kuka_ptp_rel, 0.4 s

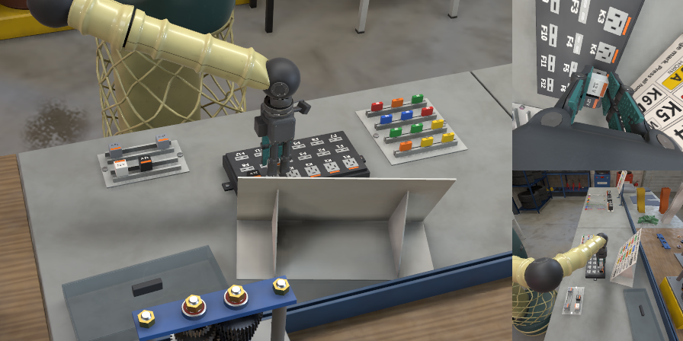R joints 110 39 60 100 103 71 -20, 769 -171 93, 0 0 -100, 97 -26 -1, 27. Torso joints 623. Base. Camera 1934 -1038 1336, -62 43 -66, 56 83 2

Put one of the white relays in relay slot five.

PTP_REL {A1 -0.36, A2 -0.17, A3 -0.12, A4 -0.26, A5 -0.05, A6 -0.20, A7 -0.28}
GRIP(0.0)
